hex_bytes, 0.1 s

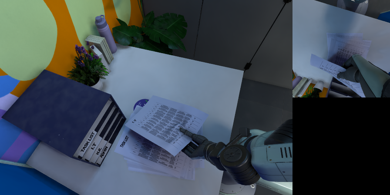R 56 629 197, -68 20 70, 12 98 -16, 0, tips 15 42 126, 21 53 126, 4 51 127, -13 47 122, -28 49 109. Camera 1569, -12 86 49, 99 13 0

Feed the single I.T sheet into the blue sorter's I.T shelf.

72674C7B87CC79D7E7FFF800800800800800800800800800800800800800800800
